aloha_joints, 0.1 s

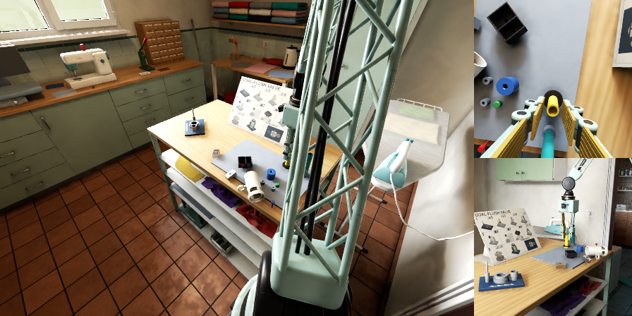R joints 61 25 122 0 34 -61, 324 -534 93, 0 0 -100, 0 -100 0, 37. Torso joints 82. Camera 37 146 642, 52 -57 -64, -74 -67 0
[1.067, 0.436, 2.124, -0.001, 0.586, -1.071, 0.21, 0.082]

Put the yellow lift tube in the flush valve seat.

[1.067, 0.438, 2.128, -0.002, 0.577, -1.070, 0.21, 0.082]
